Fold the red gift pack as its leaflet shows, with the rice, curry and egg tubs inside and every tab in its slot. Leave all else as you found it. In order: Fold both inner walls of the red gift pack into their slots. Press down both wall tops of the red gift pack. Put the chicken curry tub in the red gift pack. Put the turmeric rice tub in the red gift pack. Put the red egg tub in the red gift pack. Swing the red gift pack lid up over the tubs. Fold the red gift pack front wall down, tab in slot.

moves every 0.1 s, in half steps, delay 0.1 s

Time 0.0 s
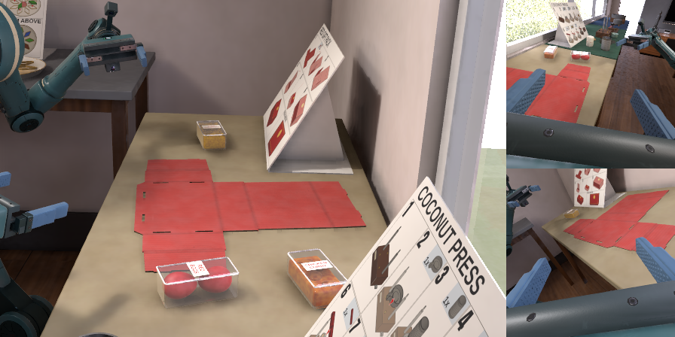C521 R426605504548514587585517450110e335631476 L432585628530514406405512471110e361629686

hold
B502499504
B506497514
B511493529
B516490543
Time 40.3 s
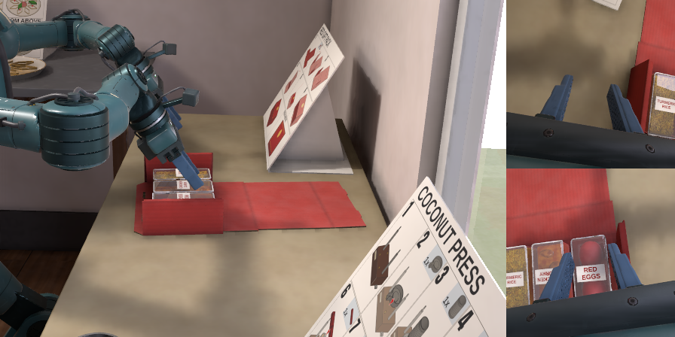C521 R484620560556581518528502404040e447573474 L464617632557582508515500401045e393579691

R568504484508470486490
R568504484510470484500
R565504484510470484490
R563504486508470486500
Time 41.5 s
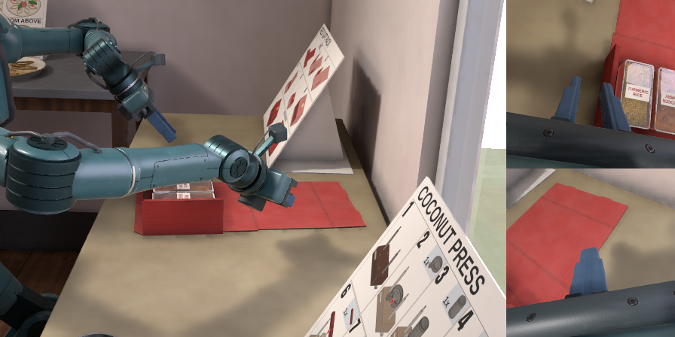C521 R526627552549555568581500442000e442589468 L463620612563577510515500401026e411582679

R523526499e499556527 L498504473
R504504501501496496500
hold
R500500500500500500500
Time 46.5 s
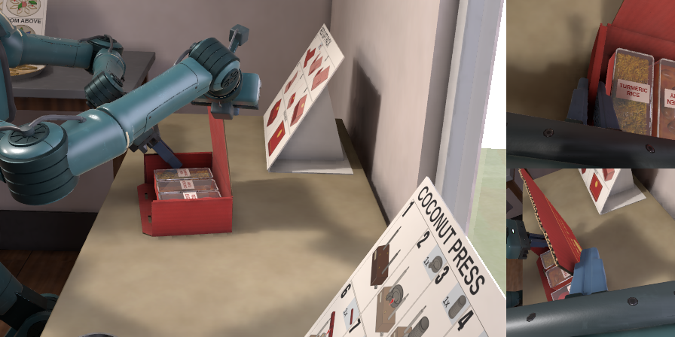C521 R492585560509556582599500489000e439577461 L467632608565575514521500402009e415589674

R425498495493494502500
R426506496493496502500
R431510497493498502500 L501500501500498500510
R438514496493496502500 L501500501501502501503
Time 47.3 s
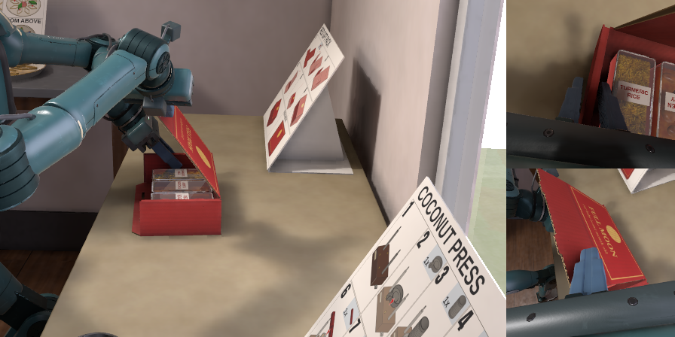C521 R467589558505563577600500494000e431575452 L467632608565575510515500401024e413589676

R484512499 L476472496500502500509
R487512499497500500500 L459452497
R489514497496500502500 L451440503497504503515
R487518499494500500500 L464452529490512507500
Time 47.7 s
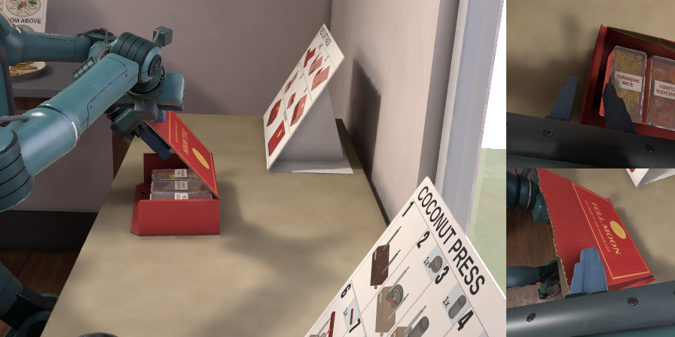C521 R464591558505565576600500494000e430575451 L460624607565575509513500401038e413586677

R486522498 L483474558485522510522
R484524499494500500500 L495486572480528512500
R483528498 L500486566482530513521
R483532498496500499500 L511482546486530512500
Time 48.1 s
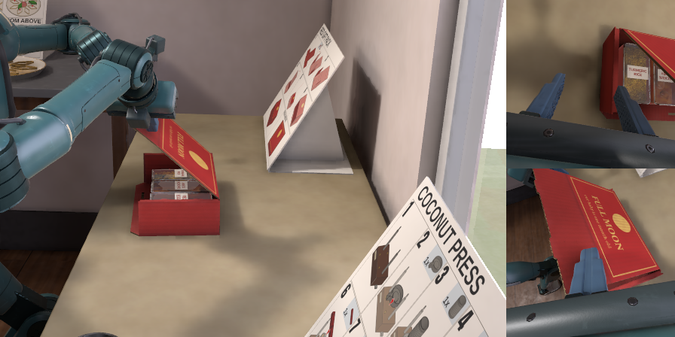C521 R461595557505568573600500494000e429576450 L456618620559580489497489401068e393581691

R482538496494500497500 L522480529490532510517
R480544495493500496500 L531480511496534510500
R479548496493500496500e493502493 L537480496499534510513e529490489
R480548495491500495500 L539482482499532510500e544492486
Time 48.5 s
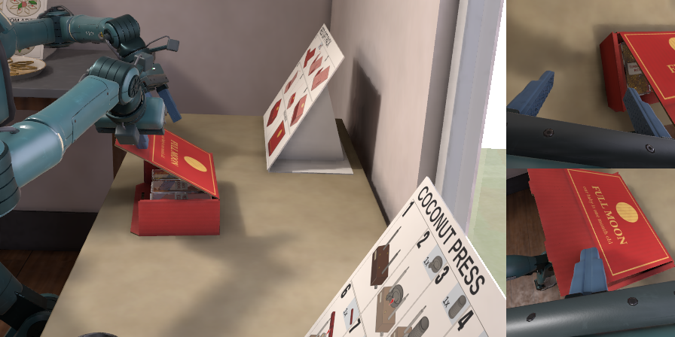C521 R456604557506570571600497494000e427578448 L462613625548583471475481405094e383578695

R480546495491500495500 L542486471499532507505e556496479
R479548496491500497500 L547498448499530507500
R479550496491500497500 L552506425500528506503
R480548495493500496500 L556508412499526504500
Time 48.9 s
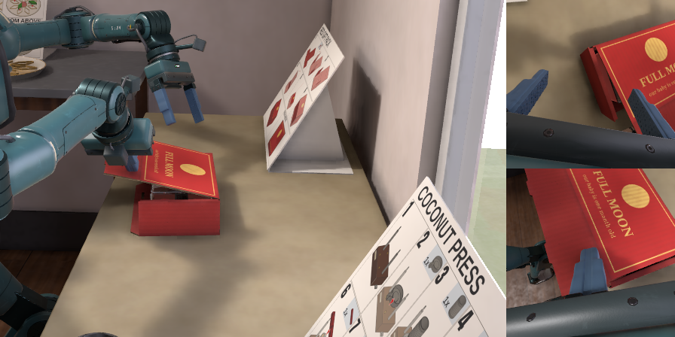C521 R452616556509575566600493494000e426580447 L473612613533585459452478415107e401577687

R480548495493500496500 L554512411499526504503
R480546498491500497500 L554514411499526504500
R480544498491500497500 L550512415500524503500
R489528497 L531508447499514501500
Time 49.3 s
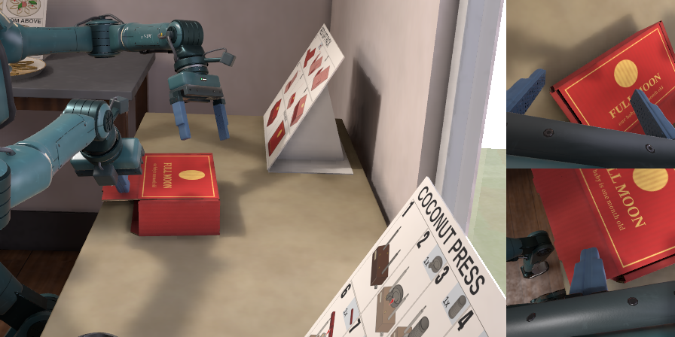C521 R447626555512578561599490494000e426583447 L485614594521586453437475426110e419579671

hold
R500500500
hold
L501500493
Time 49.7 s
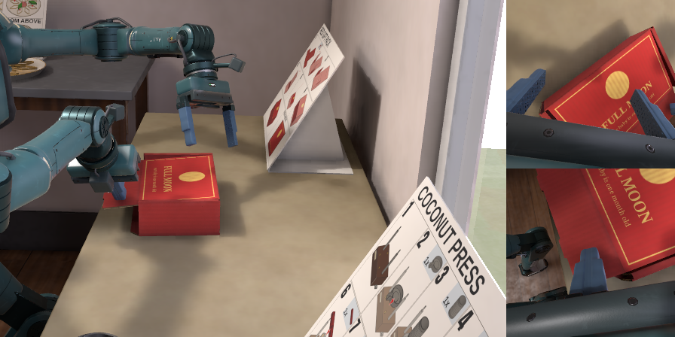C521 R447627555512578561599490494000e426583447 L486615592520586452436475427110e421580669

L503508462501500499500
L504516426501502496500
L505520411501502496500
L504522412501502496500
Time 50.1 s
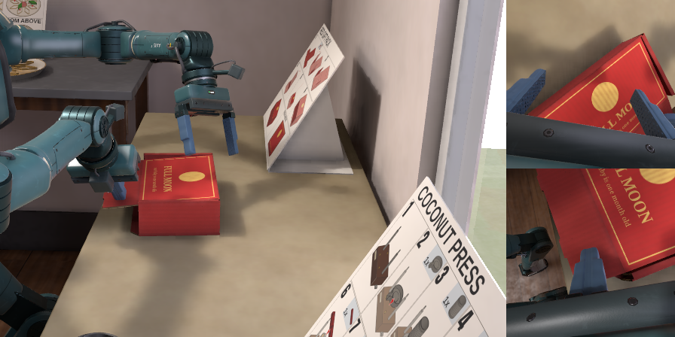C521 R447627555512578561599490494000e426583447 L487617579522585453435477428110e426580661

L502524422501502493500e527500451
L500530434500500492500
L496532455500500489500
R500502500500502500500 L489534473501500487500
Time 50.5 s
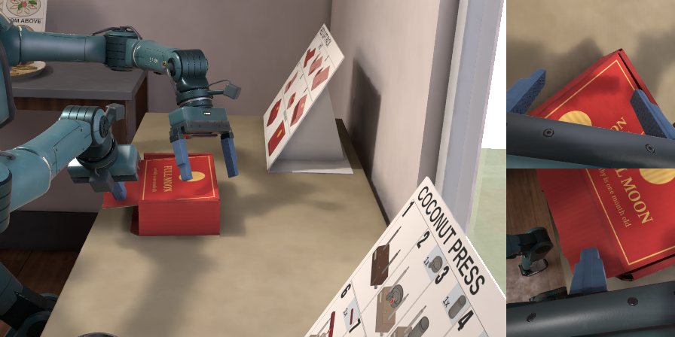C521 R447627555512578561599490494000e426583447 L487624564526584453433481428110e431582653

R499504499 L483522489501500487500
R496508499500504500500 L480508495501500487500
R487514496 L487502499501500490500
R477520495 L494504500501500493500
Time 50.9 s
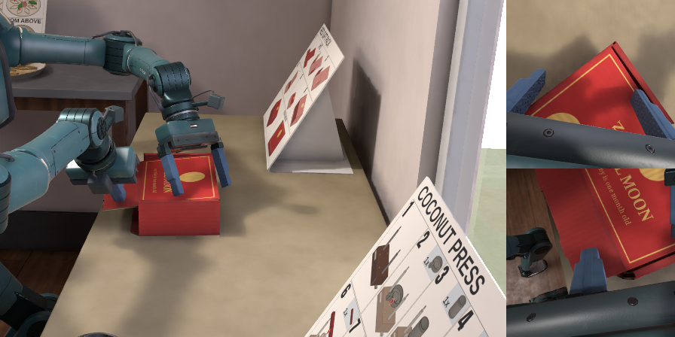C521 R446628554513578561599490492000e425584447 L483627563534582454432488428110e430583655

R473524496 L500502500500500494500
R473526496 L501500501500500494500
R474528495 L500500500
R477532495
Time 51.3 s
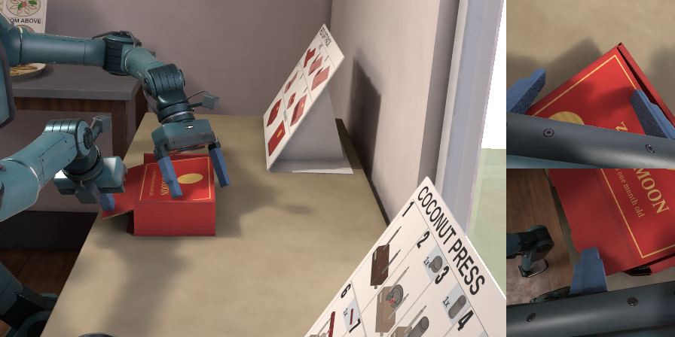C521 R441633553514578561599488492000e422586445 L483627563537581454431491428110e429584655

R483534498
R490534499 L500502500501500501500
R503526500 L500500500500500511500
R517516502 L500496500498500523500
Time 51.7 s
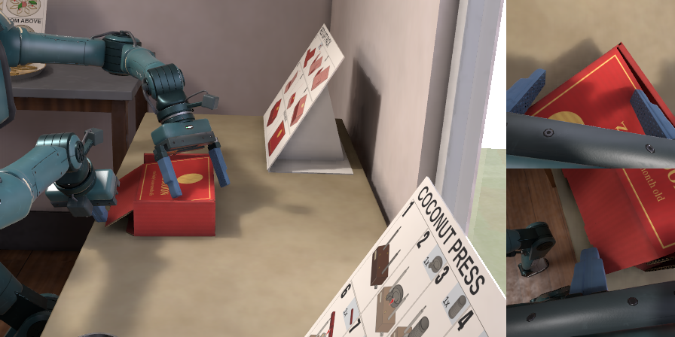C521 R438638553513578561599489492000e421588445 L483627563534582454432488428110e430583655

R527508504e513494507 L500492500496500527500
R530502504 L496492499496500527500
R537498505 L494494497496500524500
R541494506 L491494492496502518500
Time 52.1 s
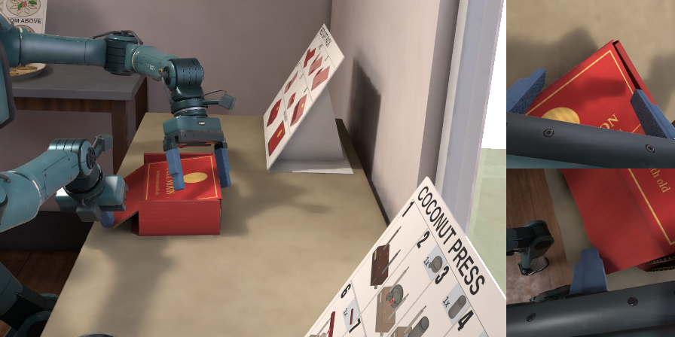C521 R442640553511579560599492493000e424588447 L484625564519586453436474428110e431583652

R547492509 L490498490497502511500
R543490507
R538490506 L493500496500500500500
R536490506 L496500496501500496500
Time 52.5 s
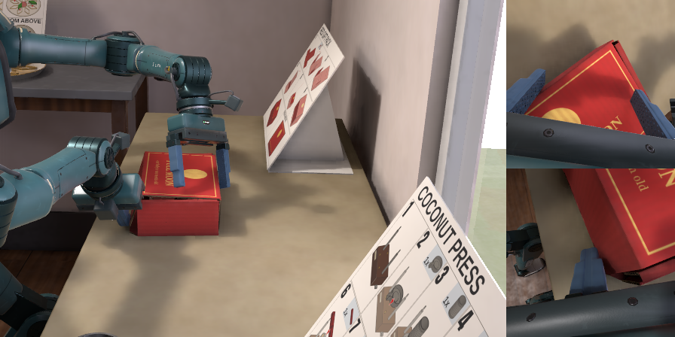C521 R449639554512579560599491492000e426587448 L483625563515586452436471429110e432583651

R524492504
L497500497499498499500
hold
hold
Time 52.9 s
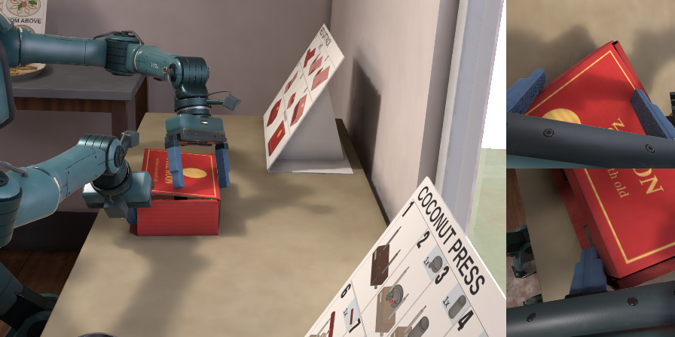C521 R453638555512579560599490492000e427587449 L483625563517586452436473428110e432583651

R504496501 L496504499501500490500
R506494500 L496506499502502477500
R507492498501502499500 L496510499504502473500
R507490498 L496514499505502474500
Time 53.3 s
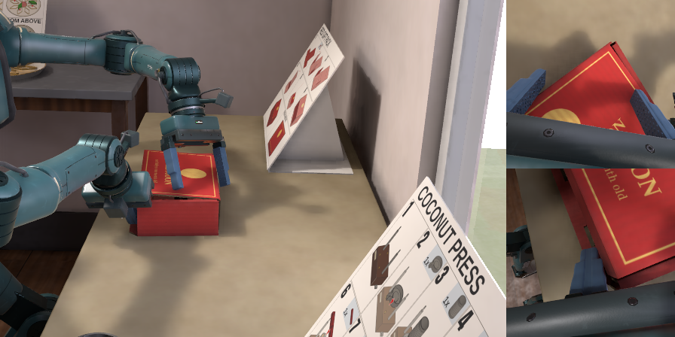C521 R453638555512579560599491492000e427587449 L483625563528583452432482429109e430583654

R501494499
R497498500 L496512499504502498500
R496502499 L496514499504502504500
L496512499503502506500
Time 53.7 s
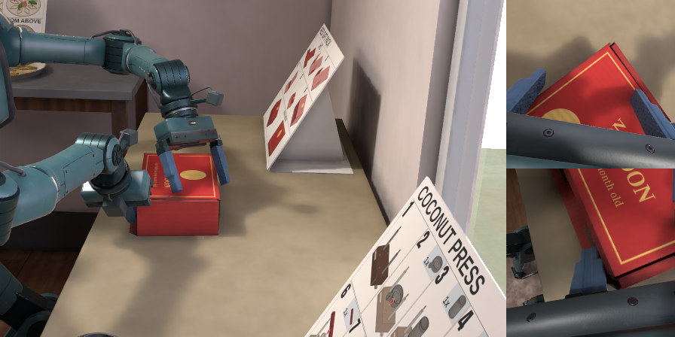C521 R452638554513578561599490491000e426587449 L483625563532582453432485429109e430583655

hold
R503500500 L496508499503500503500
R503500500 L496506499503500506500
L497506497503502506500
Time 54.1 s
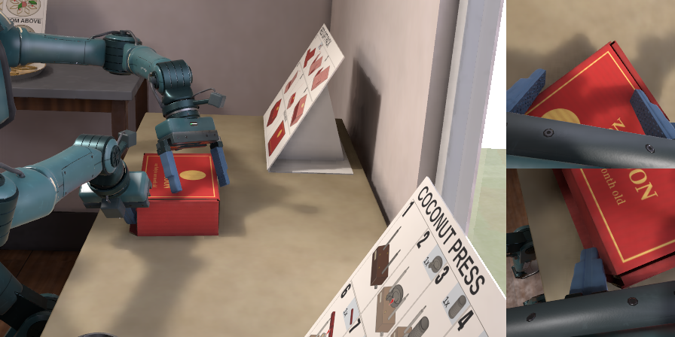C521 R452638554513578561599490491000e426587448 L483626563529583453432483429110e430583654

R500502500 L499504499502502504500
L497504500500500506500
L497502500500500506500
hold
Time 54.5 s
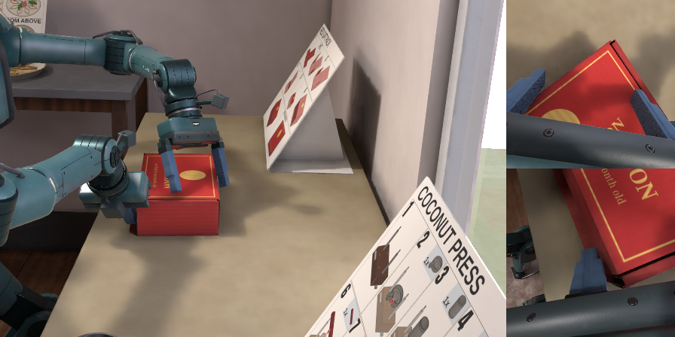C521 R452638554513578561599490491000e426587448 L483626562526584453432481429110e430583653

R500502500 L499504499500500497500
R500504500 L499506499501498487500
L500508500501498482500
L500510500501500484500
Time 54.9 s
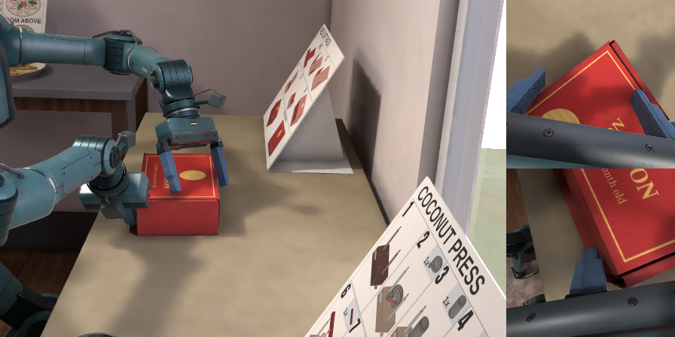C521 R452639554513578561599490491000e426587448 L483625562533582453431486429110e430583655

R494500500 L500510500503500503500
R487500499 L500508500502500521500
R476498496 L504500501499500530500
R467496497 L507494501498500528500
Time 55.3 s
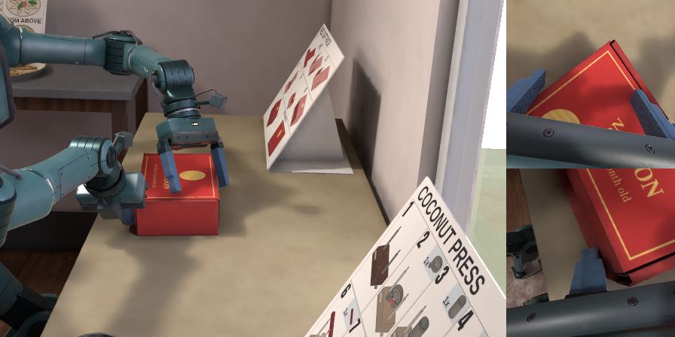C521 R449638554513578561599490491000e425587448 L483626562523585452433478429110e431583653

R477496498 L506492500499500518500
hold
hold
hold
